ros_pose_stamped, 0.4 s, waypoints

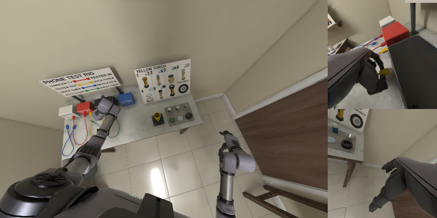R 383 -325 132, 0 0 -100, 100 0 0, 96, tips 15 -12 123, 26 105 124, 5 106 125, -16 106 122, -40 102 103. L 336 579 32, 13 13 -98, 68 -74 -1, 5, tips 15 -32 108, 22 -59 110, 5 -46 63, -12 -44 55, -28 -41 51. Base. Head 17 69. Camera 214 17 876, 35 11 -93, 30 -96 0
right_pose: {position: {x: 0.3829, y: -0.3251, z: 0.1319}, orientation: {x: -0.707, y: -0.707, z: 0.000, w: 0.001}}
right_gripper: {position: 0.0960}
right_thumb: {thumb_x: 0.0150, thumb_y: -0.0120, thumb_z: 0.1231}
right_index: {index_x: 0.0259, index_y: 0.1054, index_z: 0.1244}
right_middle: {middle_x: 0.0050, middle_y: 0.1062, middle_z: 0.1253}
right_ring: {ring_x: -0.0161, ring_y: 0.1062, ring_z: 0.1217}
right_little: {little_x: -0.0397, little_y: 0.1020, little_z: 0.1032}
left_pose: {position: {x: 0.3365, y: 0.5795, z: 0.0322}, orientation: {x: -0.928, y: -0.361, z: -0.082, w: 0.037}}
left_gripper: {position: 0.0048}
left_thumb: {thumb_x: 0.0154, thumb_y: -0.0324, thumb_z: 0.1079}
left_index: {index_x: 0.0219, index_y: -0.0587, index_z: 0.1096}
left_middle: {middle_x: 0.0050, middle_y: -0.0457, middle_z: 0.0626}
left_ring: {ring_x: -0.0119, ring_y: -0.0437, ring_z: 0.0555}
left_little: {little_x: -0.0279, little_y: -0.0408, little_z: 0.0507}
base: {forward: 0.0000, left: 0.0000, turn_left: 0.000}
head: {pan: 0.300, tilt: 1.198}

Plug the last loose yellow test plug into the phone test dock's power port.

right_pose: {position: {x: 0.3828, y: -0.3254, z: 0.1322}, orientation: {x: -0.707, y: -0.707, z: 0.000, w: 0.001}}
right_thumb: {thumb_x: 0.0150, thumb_y: -0.0119, thumb_z: 0.1231}
left_pose: {position: {x: 0.3462, y: 0.5835, z: 0.0328}, orientation: {x: -0.928, y: -0.361, z: -0.082, w: 0.037}}
left_gripper: {position: 0.0000}
left_thumb: {thumb_x: 0.0179, thumb_y: -0.0417, thumb_z: 0.1039}
left_index: {index_x: 0.0209, index_y: -0.0487, index_z: 0.1036}
left_middle: {middle_x: 0.0050, middle_y: -0.0457, middle_z: 0.0627}
left_ring: {ring_x: -0.0119, ring_y: -0.0437, ring_z: 0.0556}
left_little: {little_x: -0.0279, little_y: -0.0408, little_z: 0.0508}
base: {forward: 0.0001, left: 0.0001, turn_left: 0.000}
